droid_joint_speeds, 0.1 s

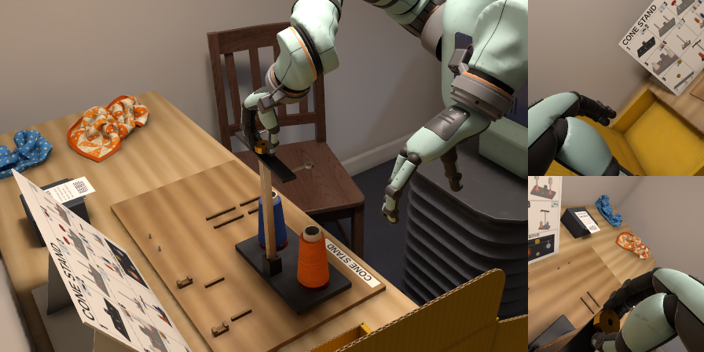R joints 132 19 -116 60 157 -123 173, 554 -41 300, 0 1 -100, 20 -98 0, 24, tips 13 20 105, 21 56 105, 6 57 105. L joints 89 84 -51 113 114 -102 83, 500 270 359, 0 0 -100, -100 0 0, 81, tips 13 10 103, 18 -89 104, 3 -90 105. Torso joints 239. Base. Camera 892 671 747, -36 -76 -54, -88 46 -6

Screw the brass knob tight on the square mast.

[-0.01, 0.01, 0.01, 0.01, -0.03, 0.01, -0.02, 0.65, -0.001, -0.011, 0.000, 0.001, 0.020, -0.002, 0.000, 0.010, 0.001, -0.01, 0.00, 0.00, -0.01, 0.00, 0.01, -0.01, 0.00, 0.000, 0.000, 0.000, 0.000, 0.000, 0.000, 0.000, 0.000, 0.000, 0.000, 0.000, 0.000, 0.00]
